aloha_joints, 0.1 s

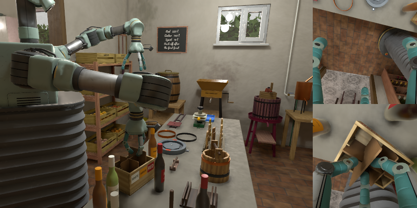R joints 81 35 -103 120 -133 91 26, 398 -127 137, 1 3 -100, -82 -57 -2, 26, tips 0 -23 146, 17 10 146, -18 10 146. L joints 122 39 -106 77 -111 125 -97, 540 285 474, 0 0 -100, 0 -100 0, 142, tips 0 82 147, 71 -41 147, -71 -41 147. Torso joints 412. Base. Camera 124 -932 536, 40 89 -22, 91 -41 2
[2.135, 0.680, -1.849, 1.341, -1.938, 2.185, -1.702, 1.00, 0.000, 0.082, 0.147, 0.071, -0.041, 0.147, -0.071, -0.041, 0.147, 1.419, 0.612, -1.805, 2.096, -2.326, 1.589, 0.455, 0.18, 0.000, -0.023, 0.146, 0.017, 0.010, 0.146, -0.018, 0.010, 0.146, 0.412, 0.000, 0.000, 0.000]

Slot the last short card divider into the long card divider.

[2.135, 0.681, -1.849, 1.341, -1.938, 2.184, -1.701, 1.00, 0.000, 0.082, 0.147, 0.071, -0.041, 0.147, -0.071, -0.041, 0.147, 1.468, 0.600, -1.782, 2.115, -2.294, 1.660, 0.511, 0.17, 0.000, -0.020, 0.146, 0.017, 0.010, 0.146, -0.019, 0.010, 0.146, 0.412, 0.000, 0.000, 0.000]
